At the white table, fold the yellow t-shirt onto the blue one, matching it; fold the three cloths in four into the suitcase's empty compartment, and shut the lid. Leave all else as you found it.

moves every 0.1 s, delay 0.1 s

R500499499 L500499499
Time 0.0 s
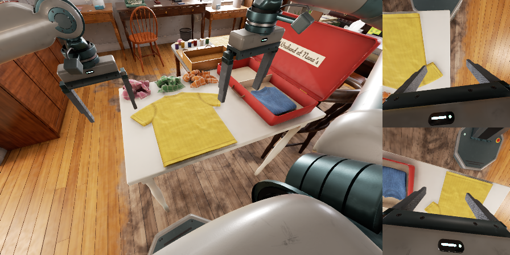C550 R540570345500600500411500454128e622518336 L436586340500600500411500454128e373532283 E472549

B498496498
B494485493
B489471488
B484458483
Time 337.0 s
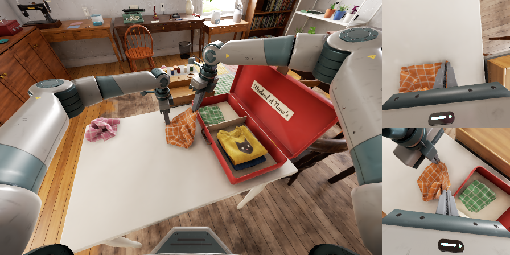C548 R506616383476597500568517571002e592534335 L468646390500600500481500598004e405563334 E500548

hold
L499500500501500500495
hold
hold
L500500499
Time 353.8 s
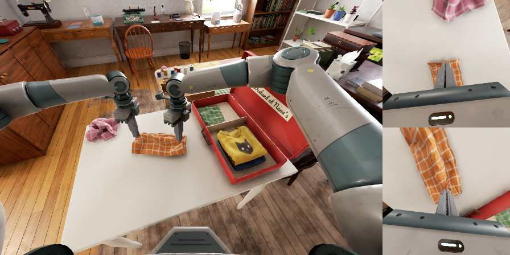C548 R487637354497599488557511581002e568546341 L435638360500599488510512599002e370558314 E500548

hold
R501503501501503500500 L501503501
hold
hold
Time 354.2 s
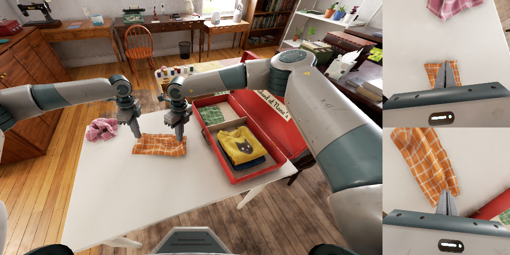C548 R487640355497599490562510577002e568547341 L435641361501599489510510599002e371559314 E500548

hold
hold
hold
R502505500503501499500 L501504500503500501500
R503509500505502498500 L502508501506500501500
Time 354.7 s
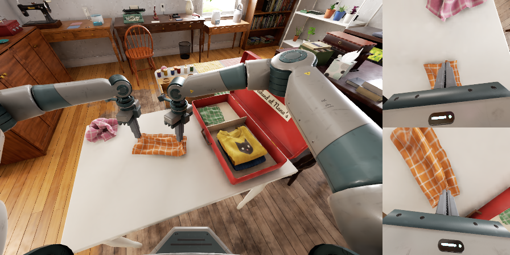C548 R488640356497599490563510577002e568547341 L435641361500600490510510599002e371559314 E500548

R504513501508503497500 L503512501508500501500
R504513501509503497500 L503512501509500500500
R503510501
L502504500
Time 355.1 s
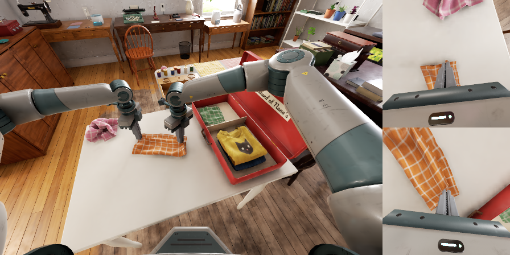C548 R489644356499600498565502576002e567547341 L436645362500600498510502599002e370561313 E500548

hold
hold
hold
hold
R502499500500500500510 L501499500501500500510
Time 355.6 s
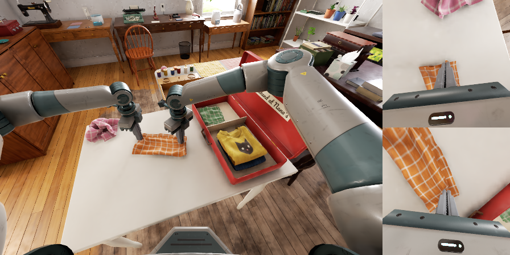C548 R489645356500600500565500576002e567547341 L436645362500600500510500599002e369562312 E500548

R503499501 L501499502
R504499502 L501499503
R504499502500500500506 L501499503500500500506
R504499502 L501499503
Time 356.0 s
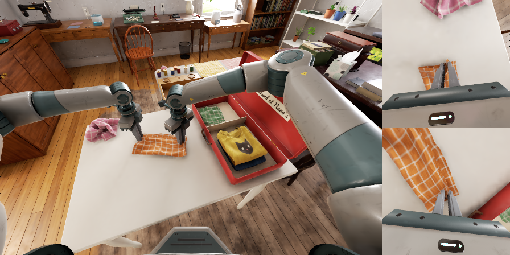C548 R489645357500600500565500576018e567547341 L436645363500600500510500599018e369562313 E500548

R504499502501500500506 L501499503500500500506
R503499502 L501499504
R503499502 L502499503
R503499502500500500500
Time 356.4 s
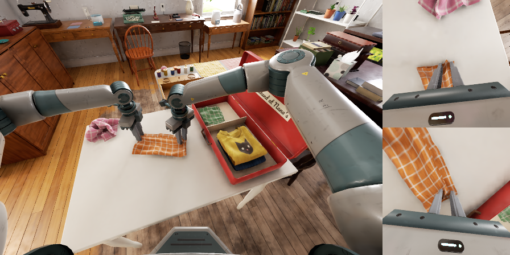C548 R490645358500600500565500576024e568547341 L436646364500600500510500599024e370562313 E500548

L501499501
hold
hold
hold
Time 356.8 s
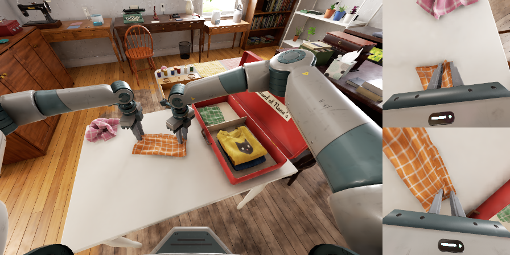C548 R491645358500600500565500576024e568547341 L436646365500600500510500599024e370562313 E500548

R501496499 L501495499
R501492499500500500504 L501491500500500500505
R501485500 L501484500
R501480500500500500504 L501480500500500500503e502489503
R501475500500501500500 L500475499500498500500
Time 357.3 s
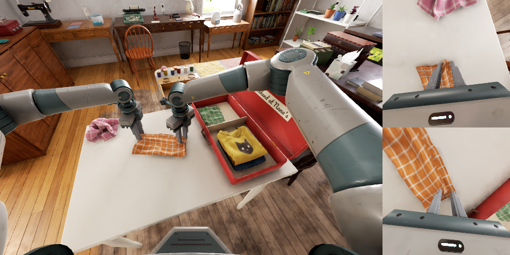C548 R491643359500600500565500576032e569545341 L436643365500600500510500599032e370560313 E500548

R501472499500502500503 L500472498500495500503
R501471499500503500500 L498470496500491500500
R499471498500504500500 L496470492500489500500
R498473498500504500500 L494473489500488501500
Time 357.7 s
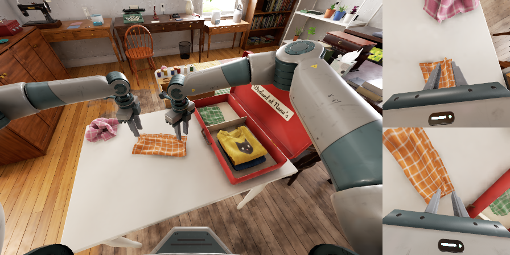C548 R491635359500600500567500575035e569541340 L436636365501600500506500600034e369556313 E500548

R497476497500504500503 L493476488500489501503
R497481497 L494480489500490500500
R498485497500502500500 L496485491500493500500
R499491498 L497491493500495500500
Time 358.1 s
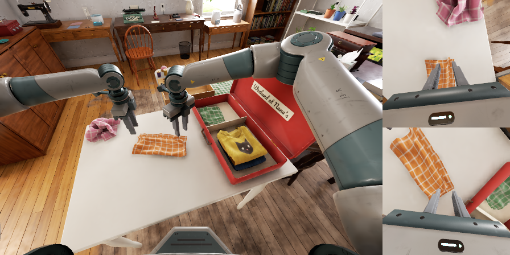C548 R490627358500600500570500572038e569536340 L434627361500600501492499600037e366553310 E500548

R500495499500501500500 L499495496
hold
hold
hold
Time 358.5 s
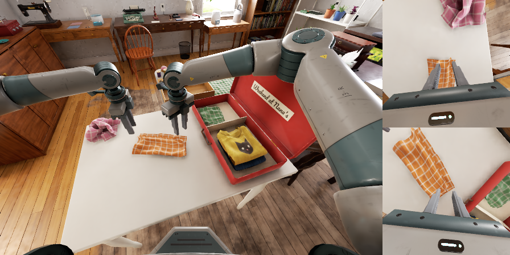C548 R489626358500600500571500571038e569535340 L433626360500600501489500599037e365552309 E500548

R501499500500502500500 L501499497500498500500
R500499501500503500500 L502499496500495500503
R499499503500506500500 L503499494501491500500
R498499504499508500503 L504499492501488499500
R497499505499511500500 L506499490502484499500e498499499
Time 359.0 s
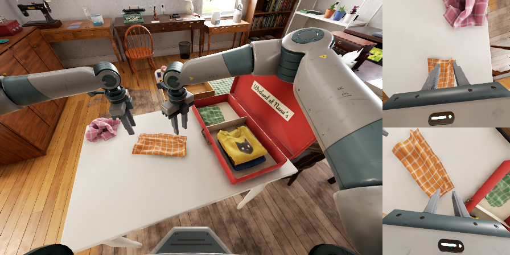C548 R489626359500600500573500569038e569535340 L433626360500600501485499599040e365552309 E500548

R496499506498513500500e491501500 L507499488502482499500
R495499506499514500500 L508499488502480499500
R495499506499515500503 L509499487502479499503
R494499505499515499500 L510499487502479499500
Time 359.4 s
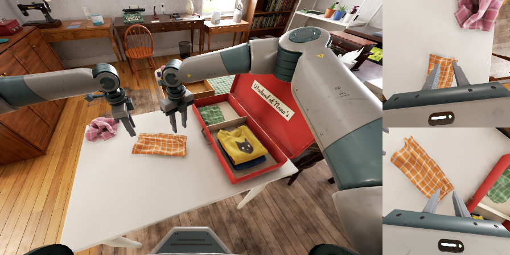C548 R488625361500600498581501559041e567535340 L435625357501600503467498594040e364551308 E500548

R493500505498515499500 L511500487502479499505
R493500504498514499500 L512500487502479499500
R492501504498514500500 L513500487502479499500
R492500504499514500500 L514500487502479499500
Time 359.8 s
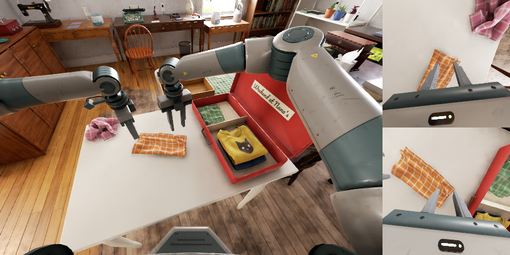C548 R485625363501600496589501545044e563535340 L438625353501600505446496584045e364552308 E500548

R491500503499515500504 L514500487501478499500
R491500502499515500500 L514500487502478499500e506500506
R490501502499515499500 L515500487502479499503
R489501502499514499500 L517501486501479499500
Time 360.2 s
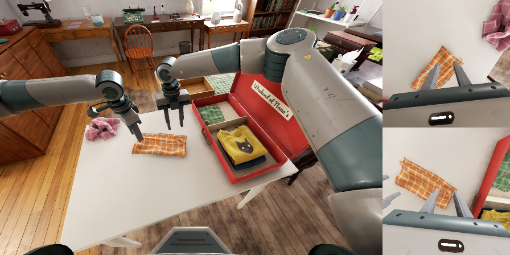C548 R482625364500600494596502528048e559536340 L443626349500600508426495567047e365552309 E500548

R488502501499513499500 L519501486501479498500
R485502500499513500500 L523502486500479498500
R482503499499513500503 L526503486500479498500
R480504498500513499500 L529504486500479498500
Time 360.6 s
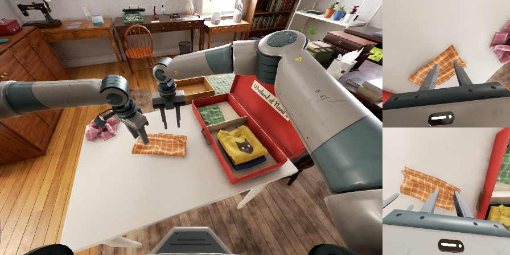C548 R478627365500600492599501514049e554537340 L449627345500600509412496548048e369554313 E500548

R479505497500512499500 L530505487500478498503
R479507496500512499500 L529507490501479498500
R480509496499512499500 L527509494501479498500
R483514495500509500500 L523514497500482498500
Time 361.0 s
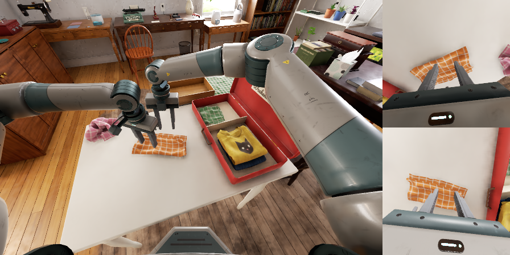C548 R471629364500600492600500500051e547539340 L457629341500600510404497526051e376557319 E500548

R485519495500506500500 L518520499499485498500e515515510
R489522495 L513522500499489498500e510514506
R492520496500502501500 L509520500
R496514497 L506514499500496499500
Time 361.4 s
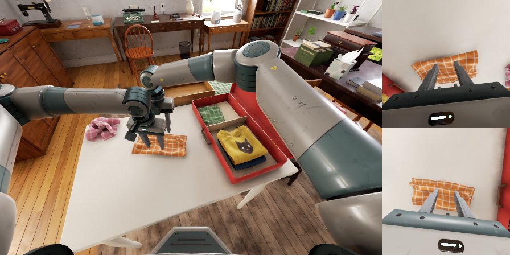C548 R466635363500600491600499493051e542543339 L463635341500600509401500510051e380561321 E500548

hold
hold
hold
hold
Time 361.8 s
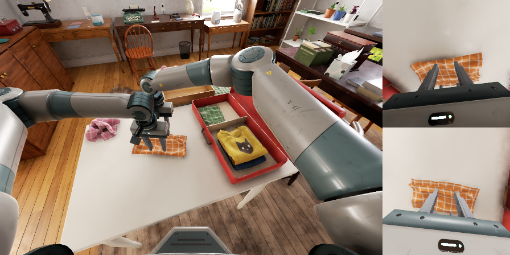C548 R465638363499600491600500492051e542545339 L464638341501600509400500508051e380562321 E500548

R501501499 L500501499
R501503499 L501503499
R501505499500499500500 L501506499500499500500
R500508499 L502508499
R500510498500498500500 L502511499500498500500
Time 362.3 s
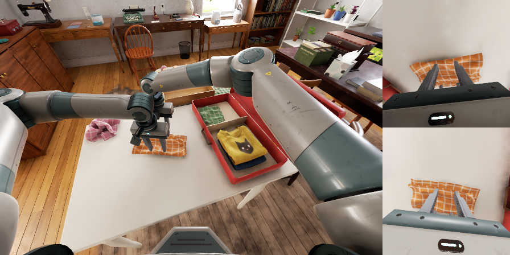C548 R465639363499600491600500492051e542546339 L464639341501600509400500508051e380563321 E500548

R500513498 L502512498
R500513498500498500500 L501513498500498500500
R501512498 L501512498
R501509499 L501510498
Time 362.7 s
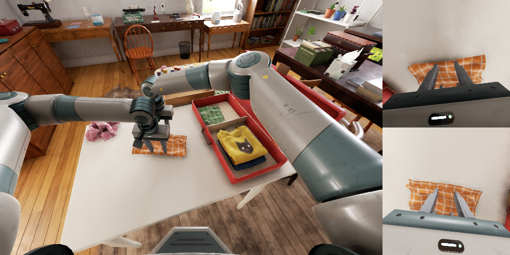C548 R465643362500600491600500494051e541548339 L464643341501600509400500506051e381565321 E500548

R501506499501499500500 L501507498500499500500
R501504499
L501501499
hold
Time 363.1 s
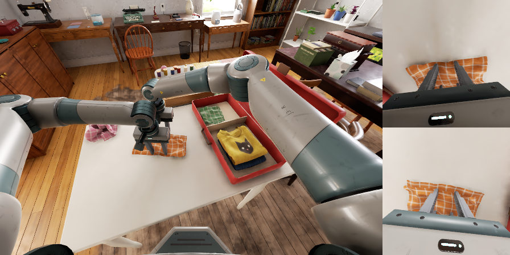C548 R465645362500600491600500495051e541550339 L464645341501600509400500505051e381567321 E500548

hold
L502501499
R502501499499500500494 L502501499500500500494
L503501499
R503501498500500500492 L503501499500500500494
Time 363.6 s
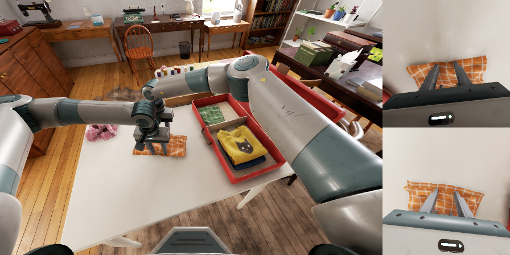C548 R465645363500600491600500496045e541550340 L464645341501600509400500504045e381567322 E500548

hold
R504501498500500500495 L503501499500500500494
hold
R504501499500500500494 L503501499500500500494
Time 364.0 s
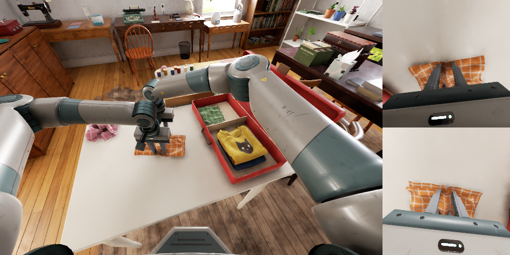C548 R466645363499600492600500496034e541550340 L465645341501600508400500504034e382567322 E500548

hold
R504501499500500500494 L503501499500500500494
hold
R504501499500500500494 L503501499501500500494
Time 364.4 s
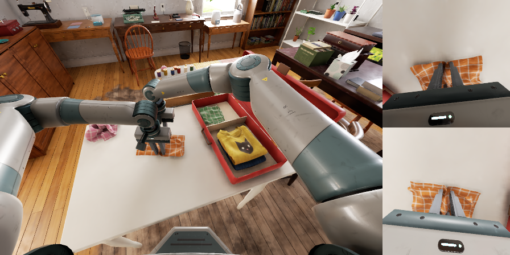C548 R466645362499600492600500496022e542550340 L465645341501600508400500504022e382568322 E500548

L503501499
R504501499500500500494 L503501499500500500494
L503501499
R504501499499500499496 L503501499500500500497
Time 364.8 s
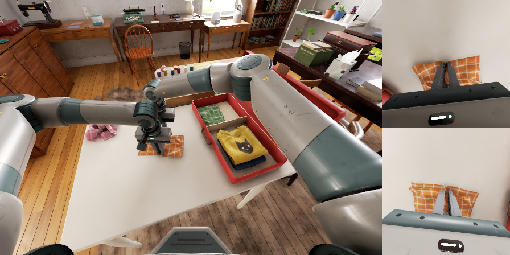C548 R467645362499600492600500496011e543550340 L466645341501600509400500504011e383568322 E500548

L503501499
R503501499 L503501499
hold
R503501500
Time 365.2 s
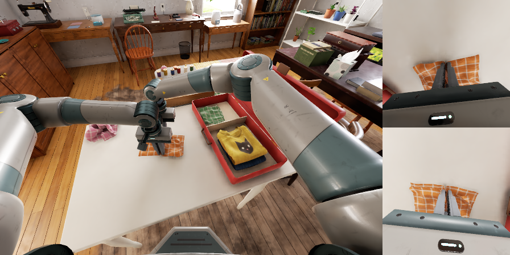C548 R467645362500600491600500496008e543550340 L467645341501600509400501504008e383568323 E500548

hold
hold
hold
hold
hold
hold
hold
hold
hold
R502501499
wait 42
R502499499
R502497499500501500506
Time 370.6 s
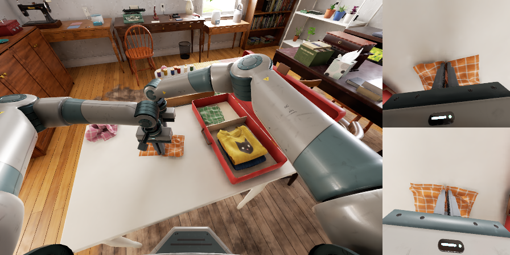C548 R467645362500600491600500496008e543550340 L467645341501600509400500504008e383568323 E500548

R501497500
R499497500500500500508
R497497500
R496498499
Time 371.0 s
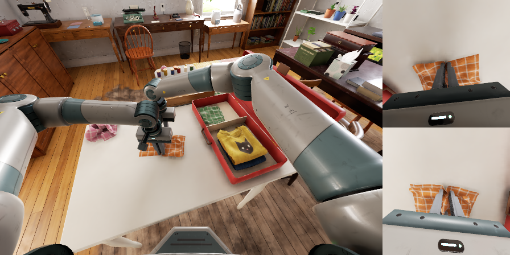C548 R467645362500600491600500496021e542549340 L467645341501600509400500504008e383568323 E500548

hold
hold
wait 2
R501501499
R501503499
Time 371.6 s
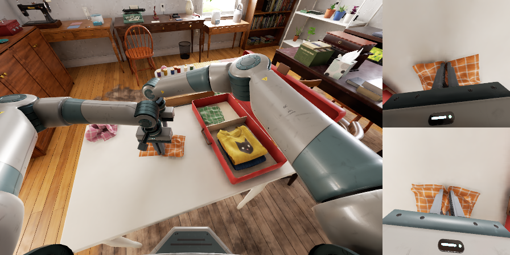C548 R466644362500600491600500496021e542549340 L467645341501600509400501504008e383568323 E500548

hold
R501502499
hold
hold
hold
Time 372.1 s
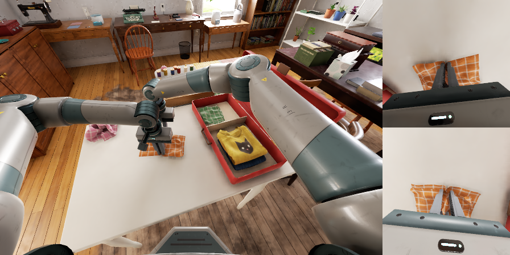C548 R466645362500600491600500496021e541550340 L467645341501600509400500504008e383568323 E500548

R502501499
R503501499500500501494
hold
R504501499500500500493
R504501499
R504501499500500500497
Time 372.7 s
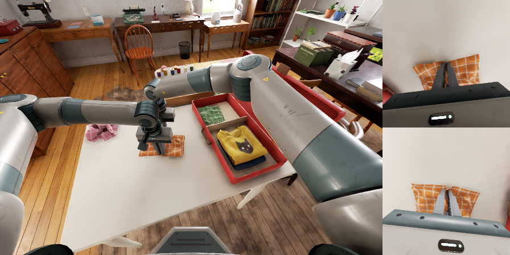C548 R467645362499600491600500496010e542550340 L467645341501600509400501504008e383568323 E500548

R505501499
hold
R504501499
hold
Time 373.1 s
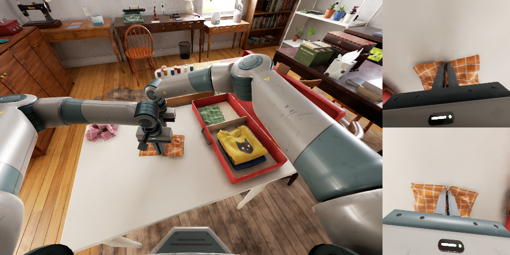C548 R468645362499600491600500496005e544550340 L467645341501600509400501504008e383568323 E500548

hold
R502501499500500500495
hold
hold
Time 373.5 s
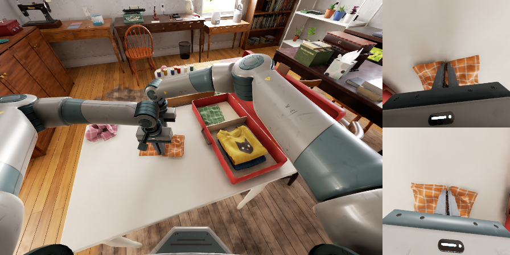C548 R468645362499600491600500496003e544550340 L467645341501600509400501504008e383568323 E500548

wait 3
R501497499 L501497499
R501493499500501500500 L501493499
R501486499 L501486499500501501500
R501478499 L501479499
R501472499500501500500 L501472499
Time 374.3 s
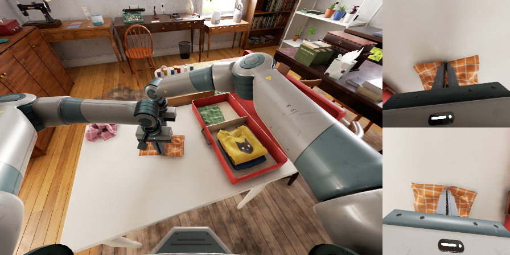C548 R468644362499600491600500495003e544549340 L467644340501600509400500504008e383567323 E500548

R501468499500502500500 L501469499500501500500e499480502
R501467499500503500500 L500467499500502500500
R501466499500504500500 L500466499500504500500
R503465499500506500500 L501465499500507500500
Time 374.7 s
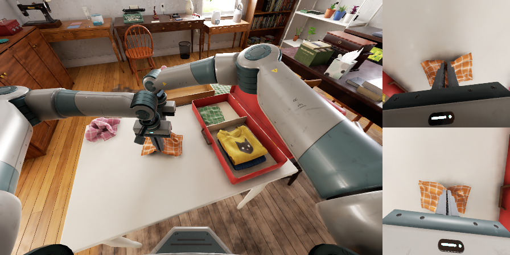C548 R468634362499600491600500493003e546541340 L467634340501600509400500506008e383559323 E500548

R504464500500509500500 L501464500500509500500
R506464501499511500500 L500464502500511500500
R508464502499512500500 L500464503500512500500
R510466502499512500500 L499466504500512500500
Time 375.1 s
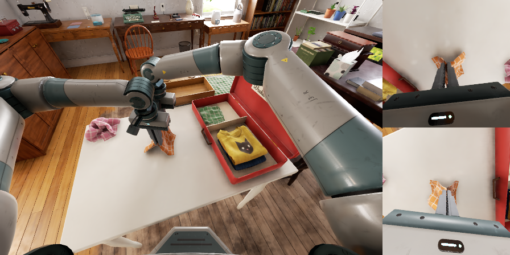C548 R469623363498600491599500484003e548534339 L467623341502600509401500516008e382553323 E500548

R511467503500512500500 L499468505501512500500
R512471503500513500500 L499471505501513500500
R513473503501514499500 L500473506502514499500
R514476504502515498500 L502476507502515499500
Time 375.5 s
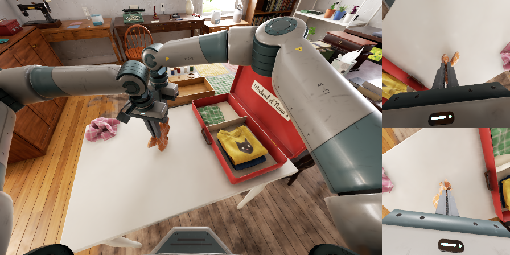C548 R472613364497600491596500471003e552528338 L466613343503600509404500529008e380547322 E500548

R516478505502516498500 L504478509503516498500e497488497
R517480506502516498500 L506480511504516498500
R519482506503516498500 L508481512504516498500
R519484506503515498500 L509484512504515498500
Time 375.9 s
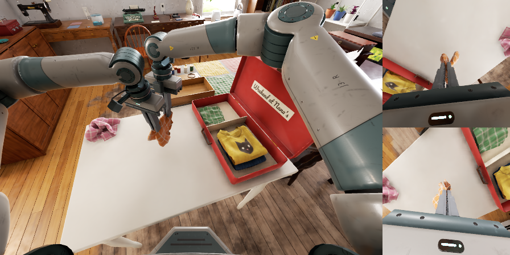C548 R477606366498600494589499455003e556522337 L467606346507599512411501545008e380544321 E500548

R518487506502514498500 L509487511503514498500
R515490504502511499500e507489497 L507490510503511499495
R512493503501509499500 L506493508502508499500
hold
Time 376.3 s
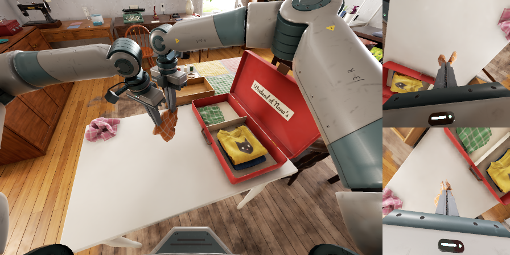C548 R481603368499600496582499443003e559519336 L469603349511599513418501557002e380543321 E500548

hold
hold
hold
R501499499 L501499499500501500500
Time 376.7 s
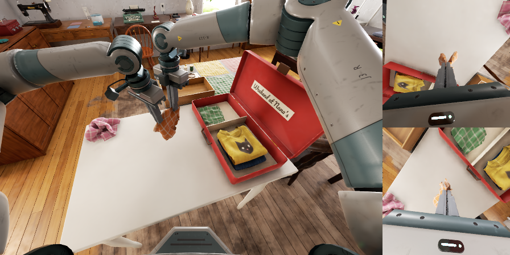C548 R483602368499600497580498440003e560517336 L470602351512598514420501560002e380543322 E500548

hold
hold
hold
hold
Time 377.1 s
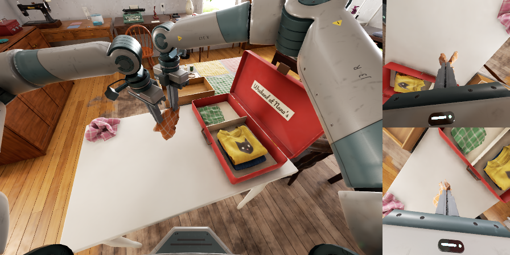C548 R483602368499600497580498440003e560517336 L470602351512598514420501561002e380543322 E500548

hold
hold
R502499499
hold
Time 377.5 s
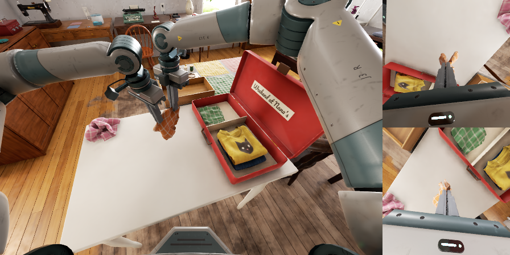C548 R483602368499600497580498440003e560517336 L470602351512598514420501561002e380543322 E500548

hold
hold
hold
R505499501501502500500 L504499502501501500500
R511498503502504500500 L509498505501503500500
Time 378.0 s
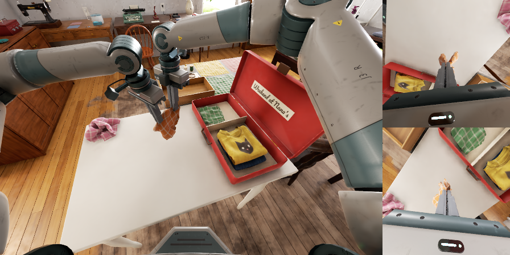C548 R484602368500600497579498439003e560517336 L470602351512598514421501561002e380543322 E500548

R519497507502506500500 L515497510502506499500
R527497509503508499500 L521497515503508499500
R534496513503511499500 L527496520504511499500
R539496515504513498500 L531496523504513499500
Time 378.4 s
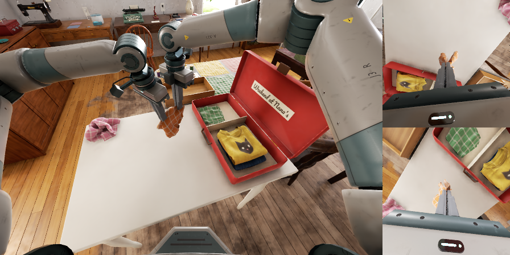C548 R490601371500600500574500433003e566515335 L475601355514598515426500567002e384543325 E500548

R542496516504514498500 L534496524505514498500
R543496516504514498500 L536497524505514498500
R544497516504514498500 L537497524505514498500
R544498516505514498500 L537497524505514498500
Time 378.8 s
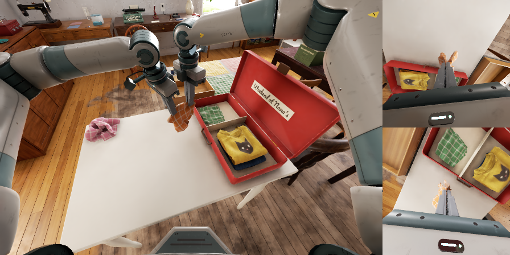C548 R502600376502600503565501424003e572514334 L484601362517597517435499576002e390544328 E500548

R543498516505514498500 L537497524505514498500
R544498516505514498500 L538498523505514498500e530500513
R544498515504513498500 L539498523504513498500e532500513
R544499515503511498500 L539499523503511498500e534502513
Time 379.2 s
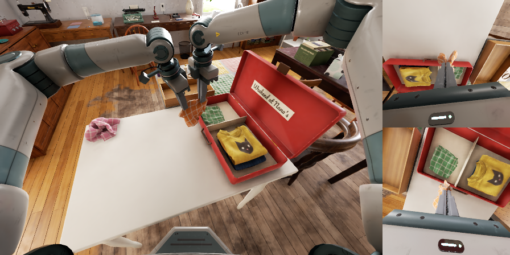C548 R517600382505600508551504414003e583511331 L498600371523596518449496586002e402544334 E500548

R545499516502510498500 L540499523502509499500
R545500517502509498500 L541500523502508499500
R545501516501508498500 L542500523502508498500
R544501515501508498500 L541501522503508498500
